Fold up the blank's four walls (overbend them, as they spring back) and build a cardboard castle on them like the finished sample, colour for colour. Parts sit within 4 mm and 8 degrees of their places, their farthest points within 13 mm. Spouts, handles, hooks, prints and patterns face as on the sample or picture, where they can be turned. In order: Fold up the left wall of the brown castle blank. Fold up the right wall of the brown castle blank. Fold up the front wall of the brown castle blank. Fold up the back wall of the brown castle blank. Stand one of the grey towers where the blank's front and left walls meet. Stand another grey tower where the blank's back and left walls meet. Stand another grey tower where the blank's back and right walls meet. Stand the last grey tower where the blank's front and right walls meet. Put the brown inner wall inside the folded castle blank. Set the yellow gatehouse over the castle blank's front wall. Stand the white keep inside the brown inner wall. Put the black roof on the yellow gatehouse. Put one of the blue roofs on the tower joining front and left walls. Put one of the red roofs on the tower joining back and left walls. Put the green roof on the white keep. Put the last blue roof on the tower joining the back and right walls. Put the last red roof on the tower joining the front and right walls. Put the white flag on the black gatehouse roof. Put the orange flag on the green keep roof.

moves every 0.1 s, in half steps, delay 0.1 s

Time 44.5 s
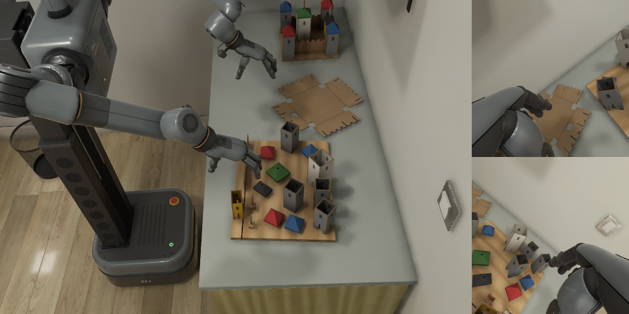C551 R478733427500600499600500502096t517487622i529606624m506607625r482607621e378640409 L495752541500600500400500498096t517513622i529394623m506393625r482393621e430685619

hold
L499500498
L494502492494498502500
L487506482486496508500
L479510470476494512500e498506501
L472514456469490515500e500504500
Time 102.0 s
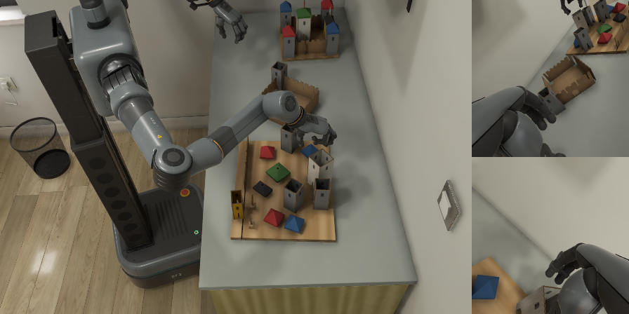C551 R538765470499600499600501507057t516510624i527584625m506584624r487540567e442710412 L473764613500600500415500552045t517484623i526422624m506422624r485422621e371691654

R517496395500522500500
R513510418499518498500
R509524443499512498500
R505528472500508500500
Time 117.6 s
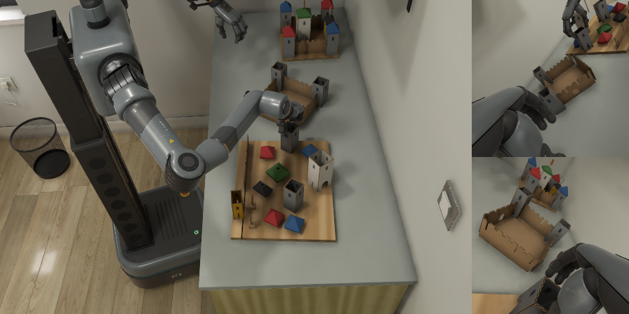C551 R521781505500600499557501582054t517512624i527583625m506583625r487540566e448724419 L473764613500600500415500552045t517484623i526422624m506422624r485422621e371691654

Rt500501500i500499500m500499500r500500501
Rt500506500i500497500m500496500r500500499
Rt500497500i500500499m500501500r500500501
Rt500499500i500499500m500499500
Rt500504500i500495500m500495500
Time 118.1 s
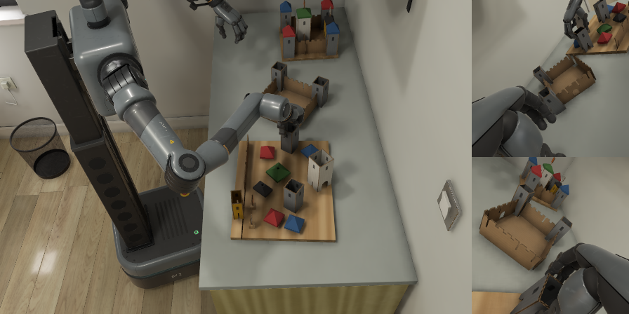C551 R521783505500600499557501582047t517516624i527580625m506580625r487540566e448725420 L473764614500600500415500552045t517484623i526422624m506422624r485422621e371691654

Rt500504500m500495500
Rt500505500i500495500m500495500
Rt500501500i500499500m500499500
Rt501507499i500498500m500498499r500500499
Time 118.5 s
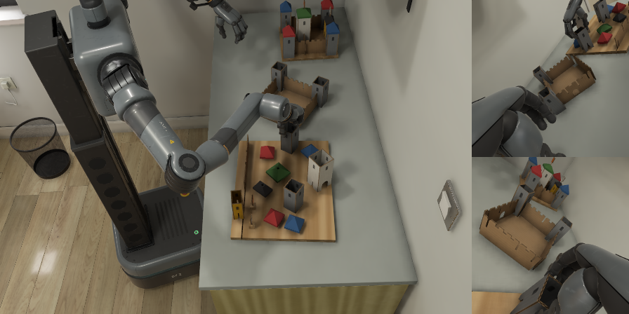C551 R521783505500600499557501582043t517517624i526576625m506576625r487540567e448725420 L473764613500600500415500552045t517484623i526422624m506422624r485422621e371691654

Rt501512498i500496500m500496499r500500497
Rt501514497i500494499m500494498
Rt501513498i499492499m500492499r500500497
R500496500m500492498r500500497
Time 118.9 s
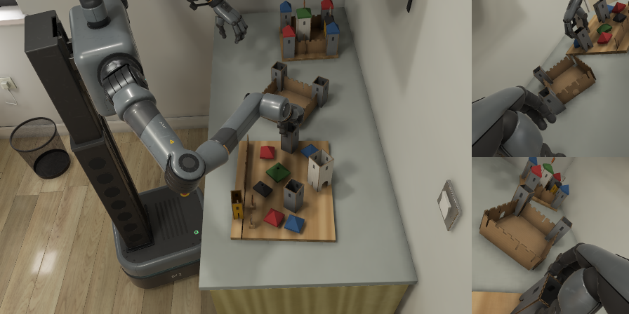C551 R521783505500600499557501582040t517520623i526576625m506576624r487540564e448725420 L473764613500600500415500552045t517484623i526422624m506422624r485422621e371691654

R500492500r500500497
R500482500r500500497
R500474500
R500474500r500501497
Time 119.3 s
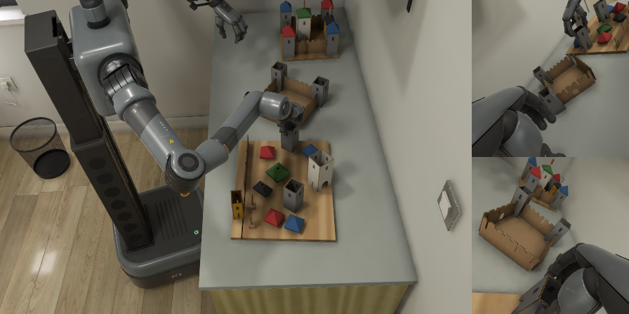C551 R521781505500600499557501582038t517520623i526575625m506574624r487540560e448724419 L473764613500600500415500552045t517484623i526422624m506422624r485422621e371691654

R500480500
R500488500
Rr500501498
hold
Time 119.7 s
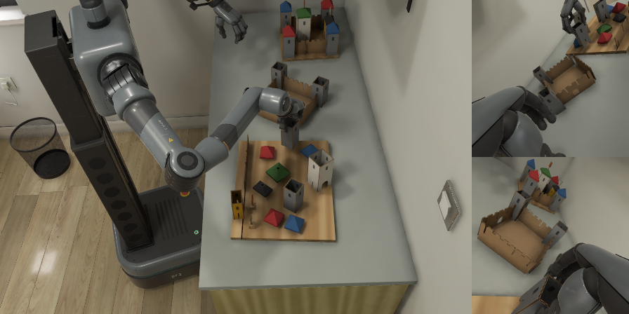C551 R521777505500600499557501582038t517520623i526575625m506574624r487541558e448722419 L473764614500600500415500552045t517484623i526422624m506422624r485422621e371691654

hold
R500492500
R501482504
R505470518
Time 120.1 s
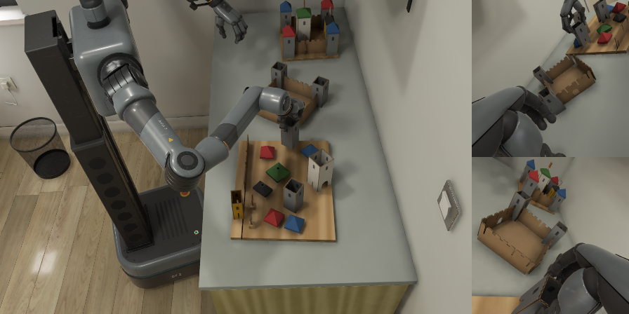C551 R521776505500600499557501582038t517520623i526575625m506574624r487542556e448721419 L473764613500600500415500552045t517484623i526422624m506422624r485422621e371691654

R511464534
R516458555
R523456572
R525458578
